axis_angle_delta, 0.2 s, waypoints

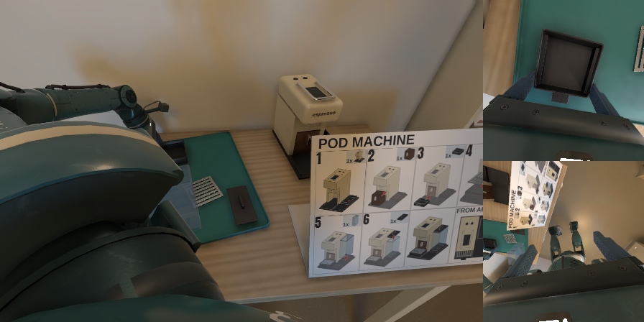R 411 -64 552, 0 0 -100, 0 -100 0, 110. L 247 681 35, 25 -11 -96, -39 -92 0, 99. Base. Head 50 41. Camera 83 65 507, 48 58 -66, 77 -64 0

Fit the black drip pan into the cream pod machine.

right position: 0.0 0.0 0.0
left position: 0.2 -0.3 1.9; gripper: 8.8
base: 0.0 0.0 0.0
